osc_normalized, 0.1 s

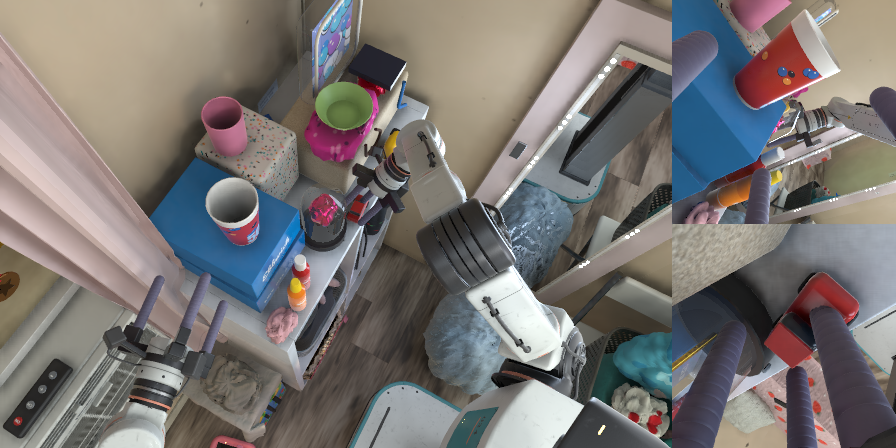R 536 -388 29, 33 43 -84, -3 -89 -46, 52. L 658 -8 295, 26 -96 -11, -37 -20 91, 116. Camera 375 87 1094, 16 -36 -92, -88 -48 4

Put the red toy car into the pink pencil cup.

[-0.005, -0.003, 0.001, 0.000, 0.000, 0.000, 0.79, 0.000, 0.000, 0.000, 0.000, 0.000, 0.000, -1.00]
